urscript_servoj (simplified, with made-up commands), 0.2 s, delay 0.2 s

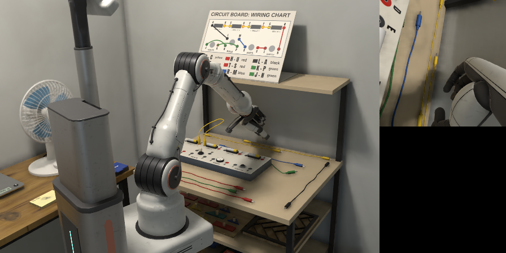R joints -21 32 94 -5 3 -58, 792 240 818, 59 -35 -73, 42 90 -9, 24, tips 24 35 155, 24 98 156, 9 62 105, -14 57 94, -30 55 84. Torso joints 380. Camera -537 -967 1519, 56 75 -34, 79 -61 -5
servoj([-0.3592, 0.5603, 1.6480, -0.0897, 0.0561, -1.0094])
rq_move(210)
set_thumb([0.024, 0.035, 0.155])
set_index([0.024, 0.098, 0.156])
set_middle([0.009, 0.062, 0.105])
set_ring([-0.014, 0.057, 0.094])
set_little([-0.030, 0.055, 0.084])
set_torso([0.380])

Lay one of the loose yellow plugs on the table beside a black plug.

servoj([-0.3911, 0.6147, 1.6091, -0.5492, -0.0675, -0.5124])
set_thumb([0.023, 0.035, 0.155])
set_index([0.023, 0.099, 0.156])
set_little([-0.031, 0.056, 0.084])
